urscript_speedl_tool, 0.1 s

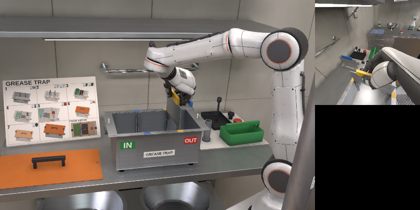R 91 470 1270, -18 80 57, 95 1 30, 6, tips 21 52 176, 30 80 178, 6 80 178, -18 76 172, -39 77 155. Base. Camera 761, 2 38 92, 100 -5 0

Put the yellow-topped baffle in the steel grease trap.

speedl(in_tool([-0.083, -0.001, 0.101, 0.05, -0.04, 0.00]), a=5)
rq_move(255)
set_thumb([0.000, 0.000, 0.000])
set_index([0.000, 0.000, 0.000])
set_middle([0.000, 0.000, 0.000])
set_ring([0.000, 0.000, 0.000])
set_little([0.000, 0.000, 0.000])
set_base([0.000, 0.000, 0.00])
